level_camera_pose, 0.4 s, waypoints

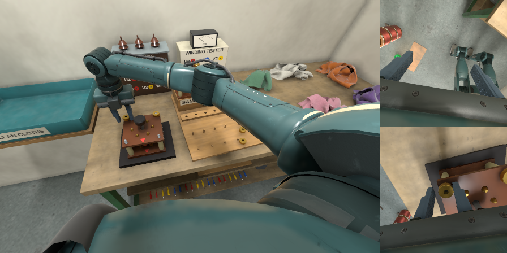R -239 404 413, 0 100 1, 98 0 22, 34. L -468 200 1, 0 100 0, 87 0 50, 110. Base. Head -30 48. Camera 513, 0 74 67, 100 0 0
R440601353500600501598500522034 L383550250500600500587500550110 B500500500 E500500

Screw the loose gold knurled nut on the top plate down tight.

R437601348500600500597500523034
